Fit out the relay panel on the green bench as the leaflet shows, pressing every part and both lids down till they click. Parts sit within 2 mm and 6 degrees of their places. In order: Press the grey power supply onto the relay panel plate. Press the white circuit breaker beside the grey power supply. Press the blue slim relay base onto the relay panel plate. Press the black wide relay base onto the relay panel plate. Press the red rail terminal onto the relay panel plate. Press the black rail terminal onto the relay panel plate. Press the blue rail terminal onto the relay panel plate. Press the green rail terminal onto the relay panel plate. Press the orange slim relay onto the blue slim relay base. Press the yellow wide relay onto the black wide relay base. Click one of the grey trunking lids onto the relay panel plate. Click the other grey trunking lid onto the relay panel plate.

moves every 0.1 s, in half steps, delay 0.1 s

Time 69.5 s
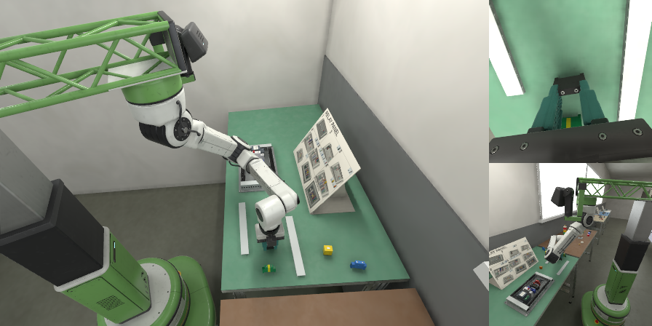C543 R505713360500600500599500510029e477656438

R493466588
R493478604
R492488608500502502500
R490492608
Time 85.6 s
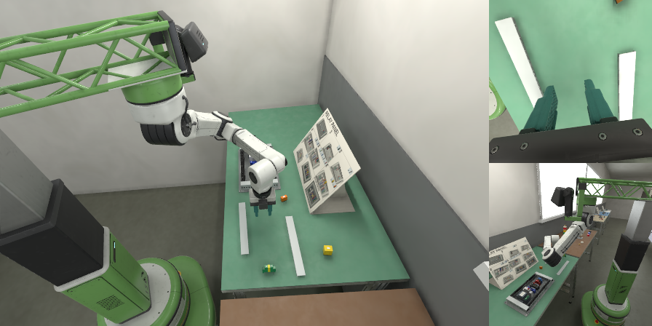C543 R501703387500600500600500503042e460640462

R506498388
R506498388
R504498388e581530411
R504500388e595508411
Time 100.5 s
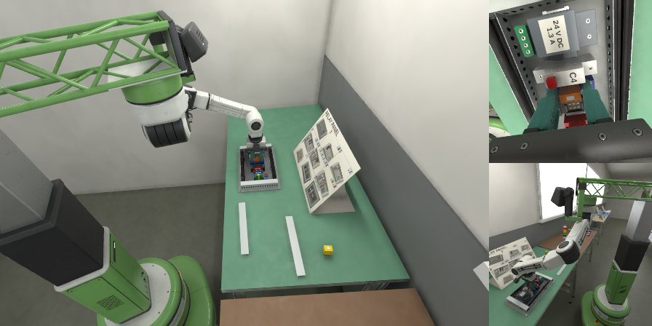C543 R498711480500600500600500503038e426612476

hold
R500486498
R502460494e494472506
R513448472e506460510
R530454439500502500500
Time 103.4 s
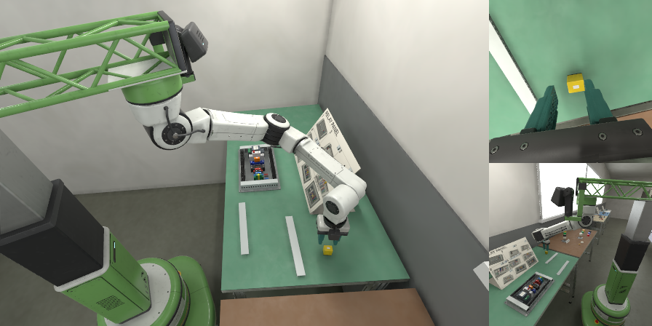C543 R558705356499600500599501489041e515626424

hold
hold
R498500500
hold
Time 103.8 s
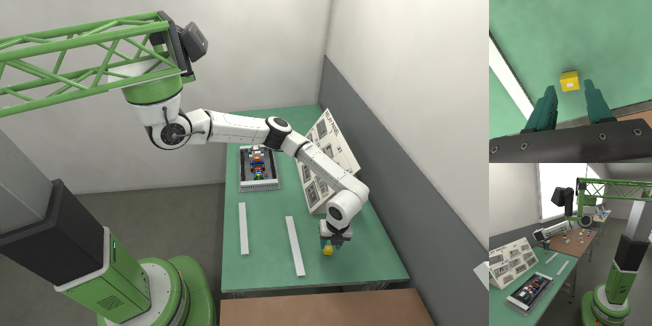C543 R559707354500600500599500489041e516627421

hold
R500518500
R500538502
R498548502
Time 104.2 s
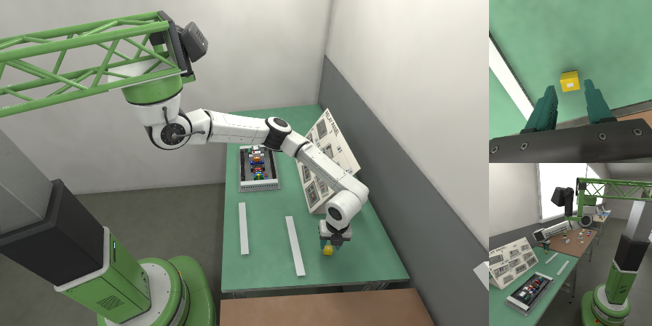C543 R559709354500600500599500489041e515628421

R498542502
R500526500
R500510500
hold
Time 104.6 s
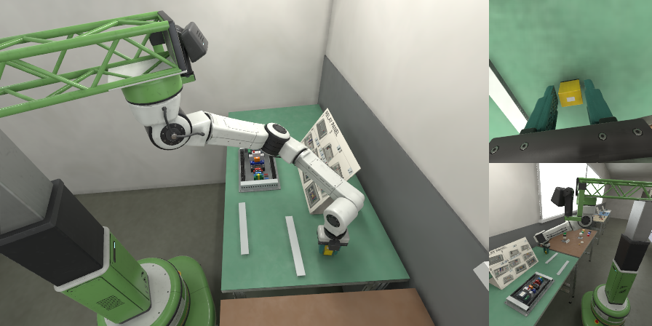C543 R558717355500600500599500489041e514632419

R500498502500500500460
hold
R500498500
hold
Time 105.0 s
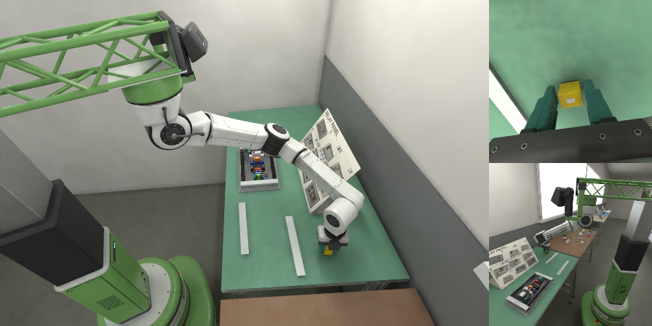C543 R558717355500600500599500489037e514633419

hold
hold
hold
hold
R496478508e501484516
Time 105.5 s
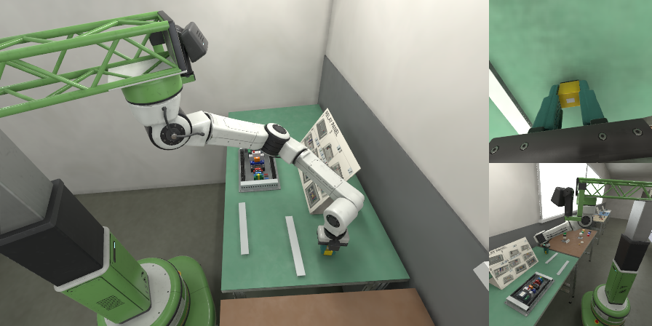C543 R558717355500600500599500489028e514633419

R487458520e499474534
R474456549500498500500e482476561
R461468575500496500500e463484583
R453478590e449488592
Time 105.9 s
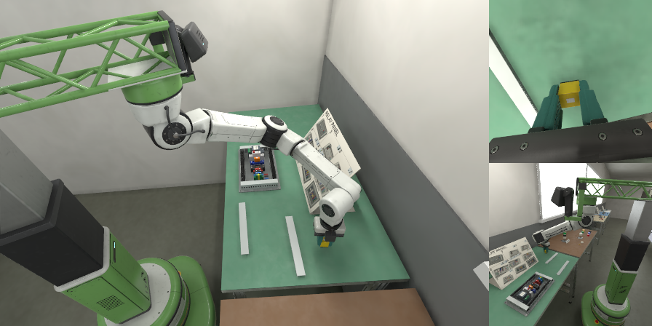C543 R555710362500600500599500490028e513629426

R449486594500496502500e441490590
R449490596e435488584
R449492596500496500500e431486580
R449492596e427482576
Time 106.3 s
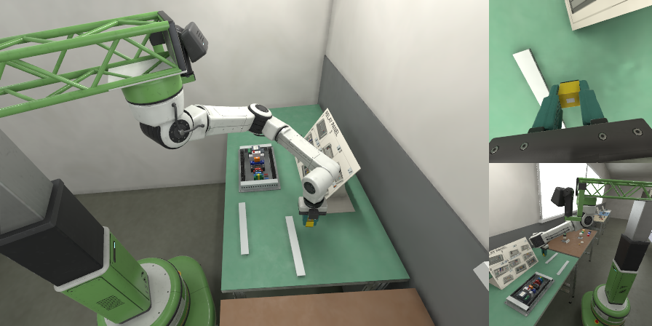C543 R543707384501600500600499493028e497625450

R449492596500498502500e426482570
R449490594500496502500e422478565
R449490594
R449490596500496500500
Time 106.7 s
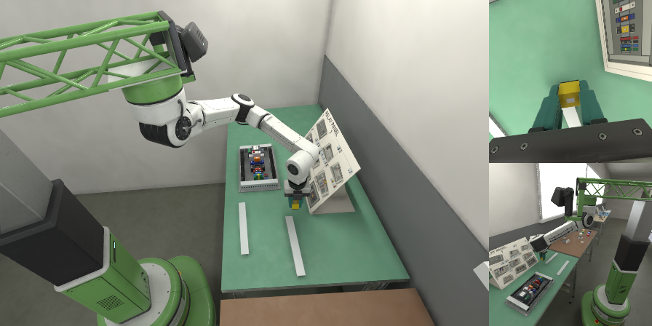C543 R533705402500600500600500495028e484622461

R451490596
R449492594500498500500
R451492596502496502500e417466537
R449492596e419464531
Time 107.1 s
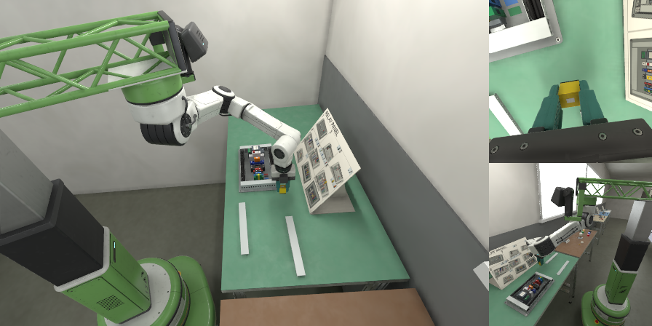C543 R523704423501600500600499497028e465617472

R451490596500496500500e415468525
R449490594e413472519
R449490594500496500500e417468515
R451490596
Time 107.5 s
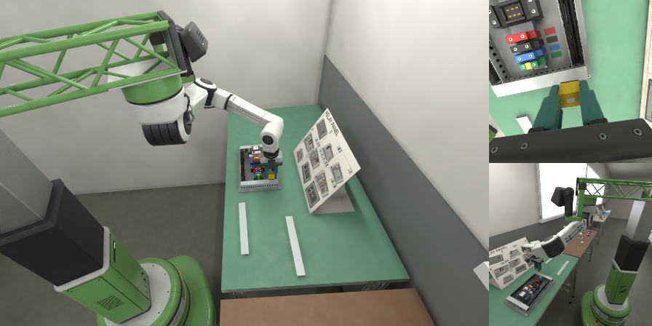C543 R512702443500600500600500499028e447610477

R451492596500496500500
R449498594500496500500
R453506588
R466526563500498500500
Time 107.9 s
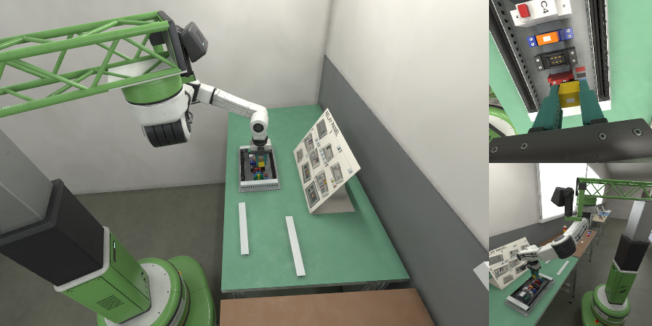C543 R502701463500600500600500502028e431605479

R481540533
R494530512
R500510502502500500500
R500500500
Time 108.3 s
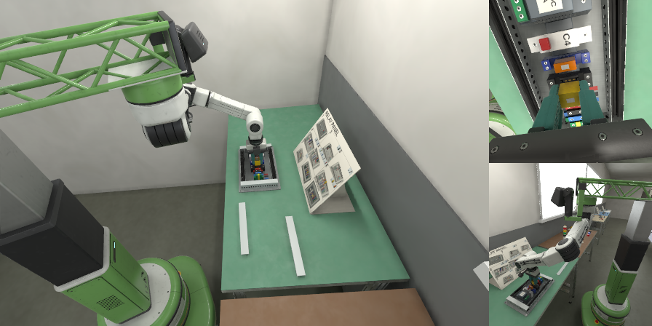C543 R498707470500600500600500503028e426608477

hold
hold
R500502500
R500508500
R500514498
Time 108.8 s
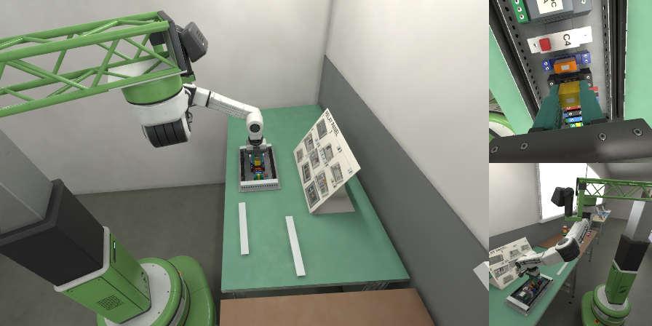C543 R498707470500600500600500503028e426609477

R500520498e508510498
R500522500e508510498
R500520500e506510498
R500520500
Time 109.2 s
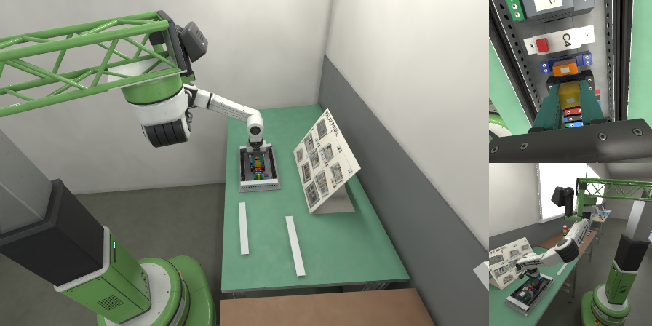C543 R498710470500600500600500503028e427610477

hold
R500510500
R500498500
R500496500
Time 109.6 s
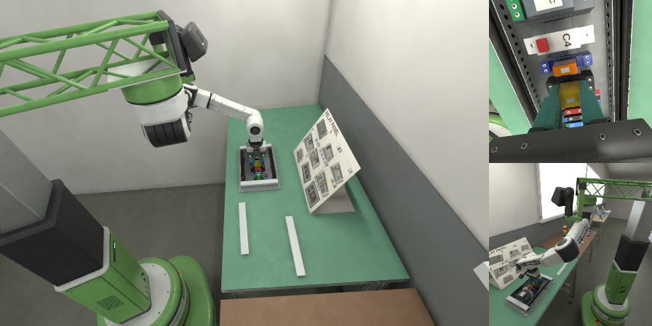C543 R498710470500600500600500503028e427610477

hold
hold
R500496500500500500510
hold
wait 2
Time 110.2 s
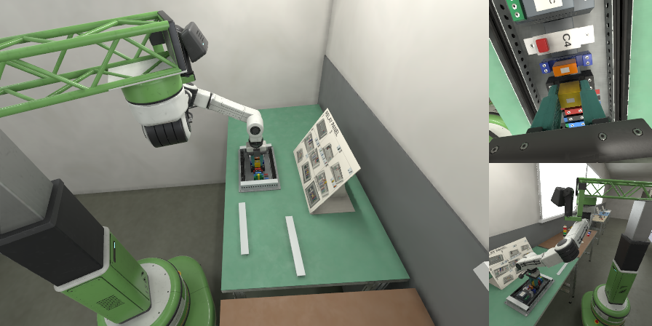C543 R498710470500600500600500503035e427610477

hold
hold
R500488498
R500466494
R493450476500500500504
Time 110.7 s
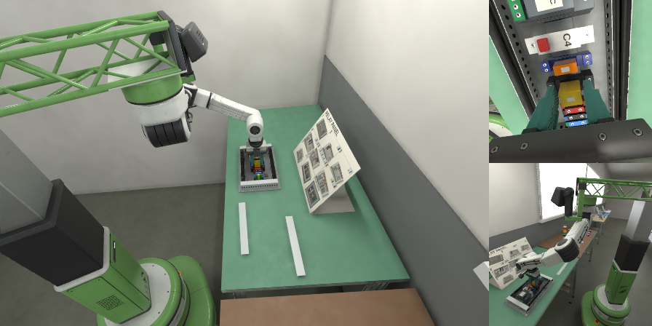C543 R498709470500600500600500503038e427609477

R482448445e472484499
R477466421500498500500e468510493
R473492407
R471512403
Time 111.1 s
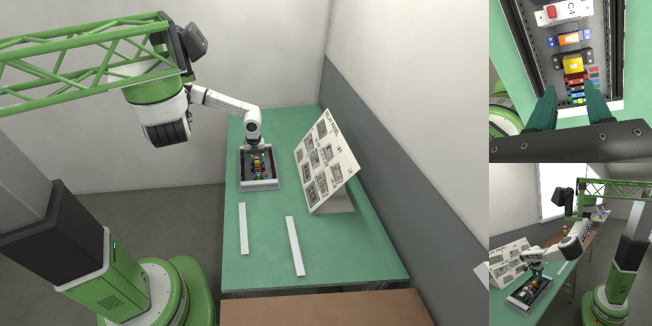C543 R494699457501600500600499504042e421608477

R469520401
R471522401498498500500
R471524399
R469522401
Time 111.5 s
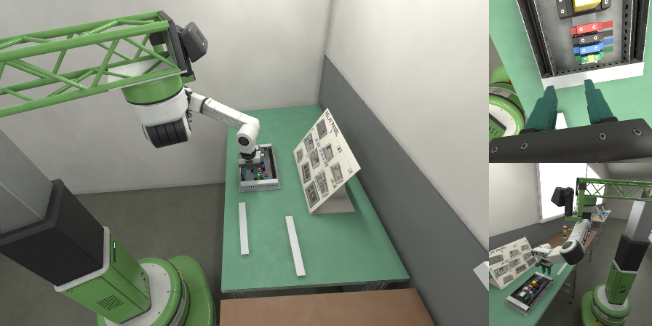C543 R489703439501600500600499504042e421613476

R469522401500498502500
R471524401
R471528401
R475530417500500500500
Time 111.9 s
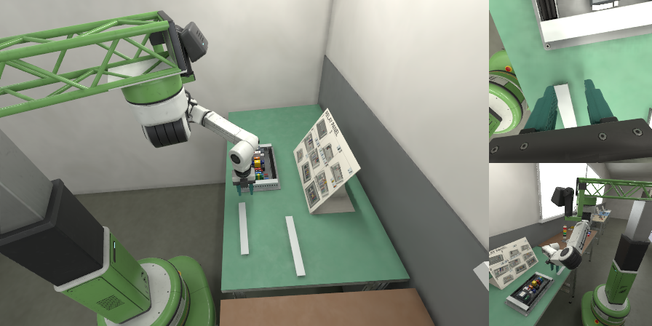C543 R482708418500600500600500505042e425624472

R482534441
R489530468
R496516486
hold
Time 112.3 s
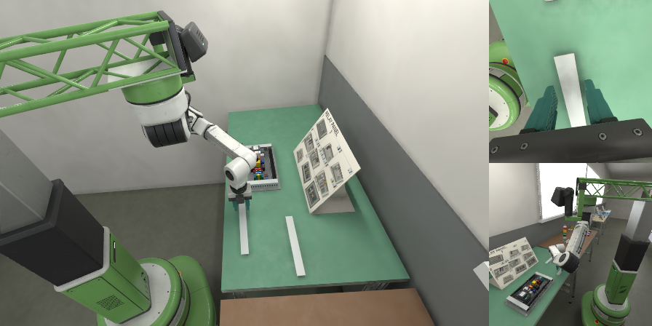C543 R478715405500600500600500506042e428635468

hold
hold
R501502484e502518490
R501506464
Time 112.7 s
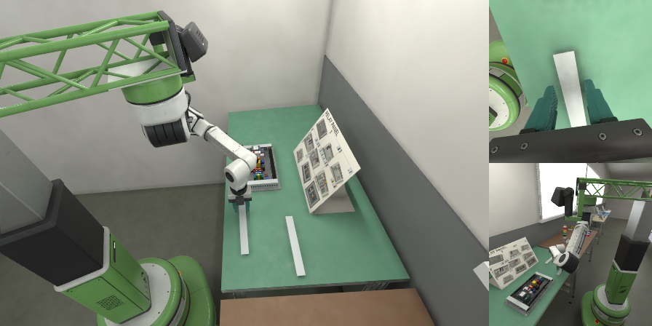C543 R478715404500600500600500505042e429635468

R502508452
R504508448
R504512446
R504516448
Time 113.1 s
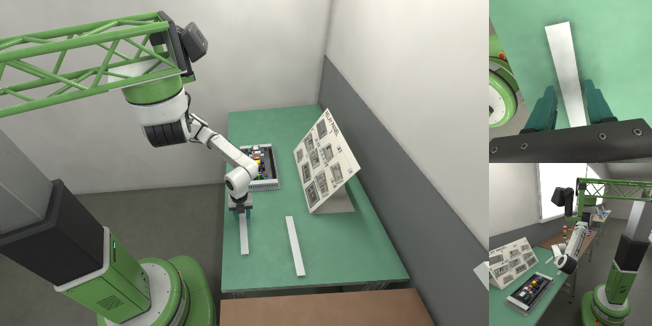C543 R479717394500600500600500505042e433642463

R501520460
R501520474e507526478
R500514488
hold
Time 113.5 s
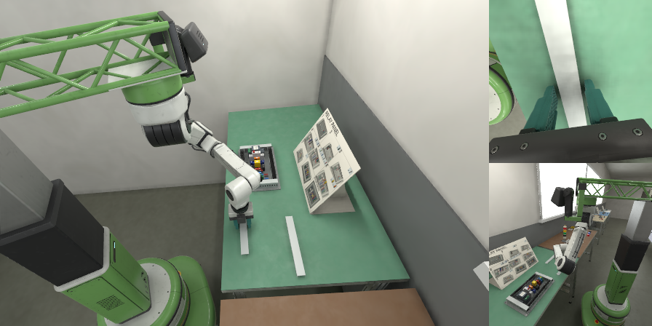C543 R479721387500600500600500506042e437649458

hold
R500498500500500500460
R500498500500500500460
R500500500500500500460
hold
R500500500500500500467
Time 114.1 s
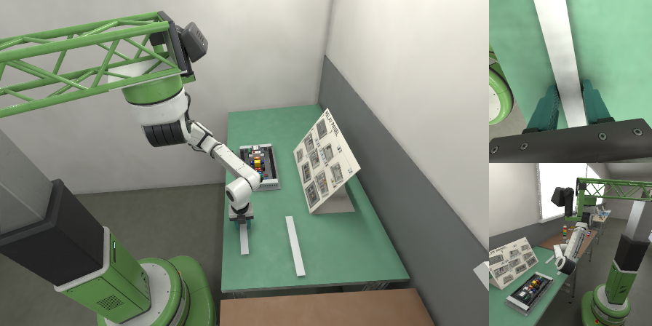C543 R479721387500600500600500506033e437650457

hold
hold
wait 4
R500474500
R502448504
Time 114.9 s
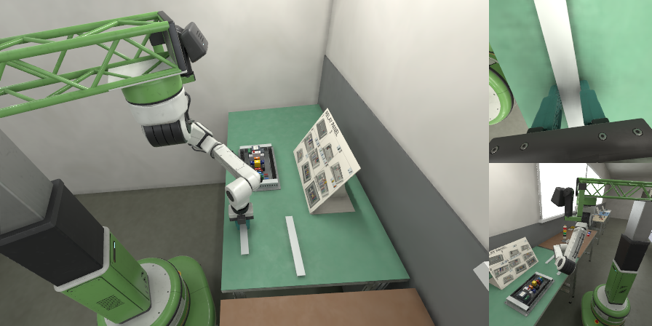C543 R479721387500600500600500506030e437650457

R509426522e497474520
R519420543e491464528
R528436569
R535462587
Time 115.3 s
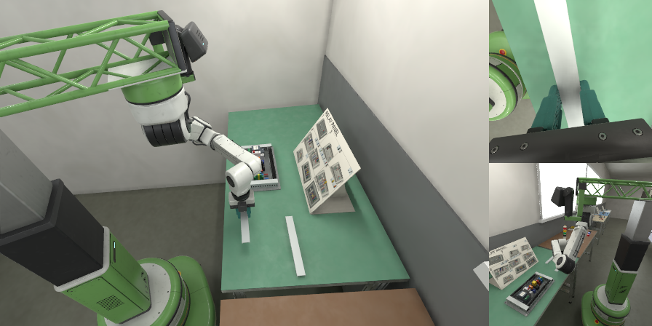C543 R482706393500600500600500505030e436645461

R541480597498500500500
R543488599
R543490601498502500500e473450525
R543490601
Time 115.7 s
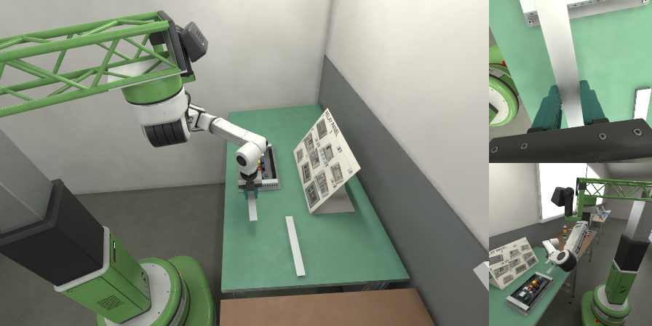C543 R491702413500600499600500505030e432632469

R543492601
R543492599500500498500
R543492599498500498500
R541490601
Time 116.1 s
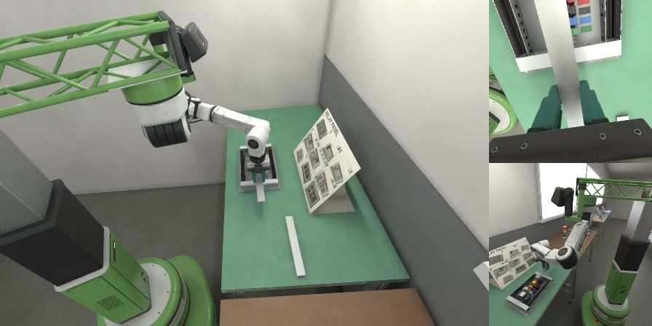C543 R500700435500600498600500504030e429623473

R541490601
R543490599500502500500
R543492599
R541498599
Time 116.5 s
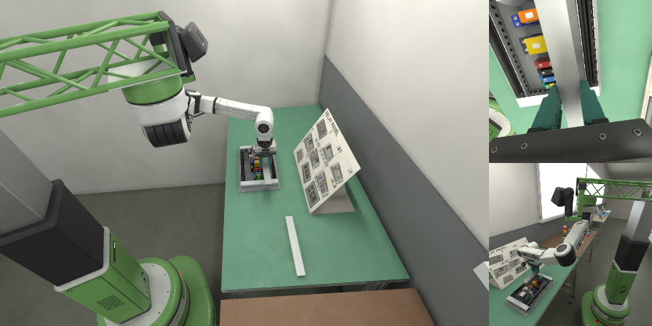C543 R509698456500600497600500503030e430619475

R539518591500500498500
R533540579498500498500
R522554551
R509554524
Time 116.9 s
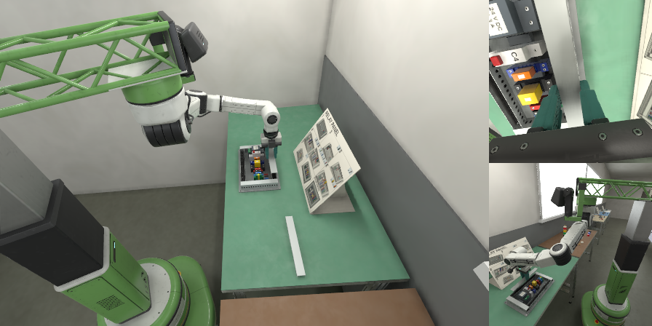C543 R517703475500600495600500503030e437620475

R502536506
hold
hold
hold
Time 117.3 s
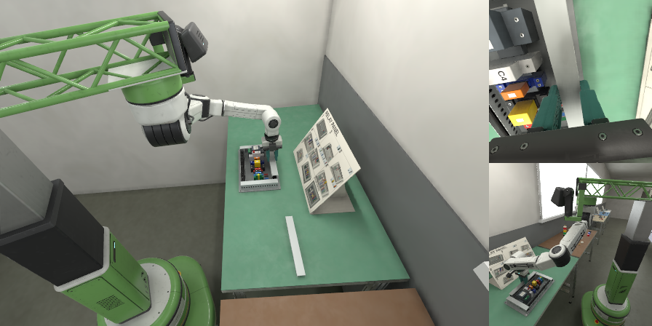C543 R517709476501600496600500503030e439624473

R500510500
R500520500
R500516502
R500506506e506494502
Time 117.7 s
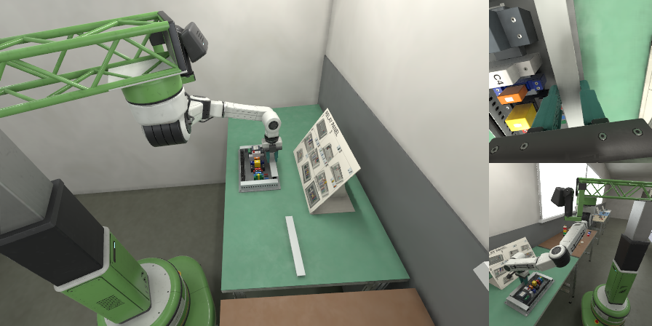C543 R517712476500600496600500503030e439625473

R500504504504500500500e506492502
R500508500508500500500
R500506500508500500500
hold
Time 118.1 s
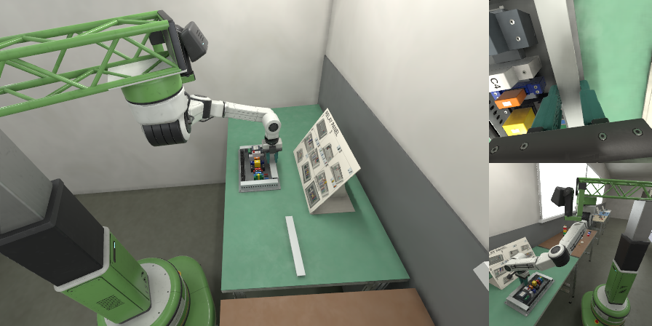C543 R517714477500600499600500503030e440624473

hold
R500508500
R500514498
R500520498
R500522498500500500500
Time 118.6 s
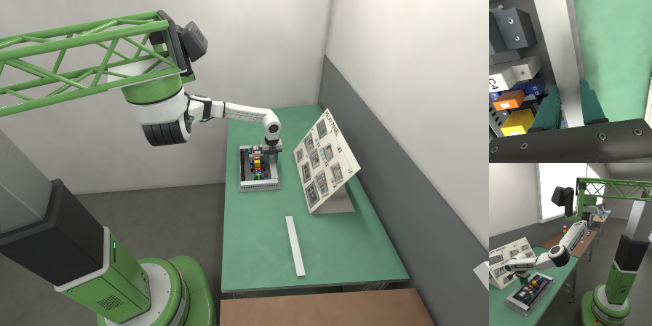C543 R517714477500600500600500503030e441625473

R500524498
R500520498
R500508498
R500498498
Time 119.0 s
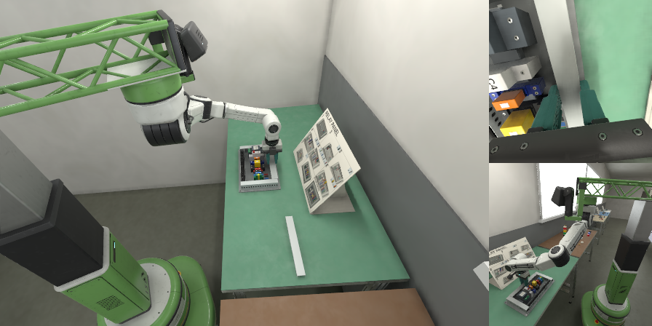C543 R517715477500600500600500503030e441625473

R500494498
hold
hold
R500494498500500500510
R500494498500500500509
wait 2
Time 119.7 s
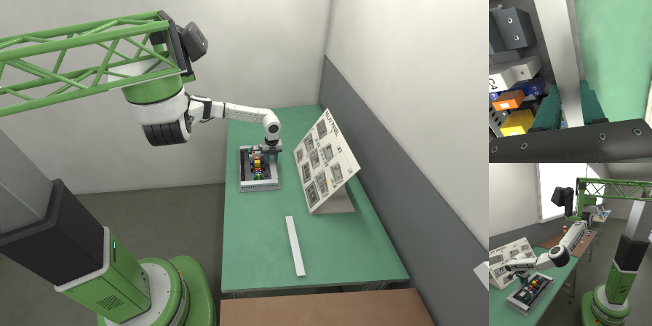C543 R517715477500600500600500503030e440625473

hold
hold
R500490496
R503472484
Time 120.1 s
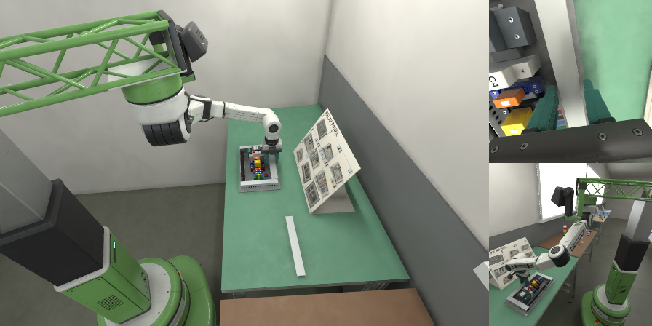C543 R517713476500600500600500503039e440624473

R505464460500500500504
R508470430
R511484408e516498501
R513496398e526504499
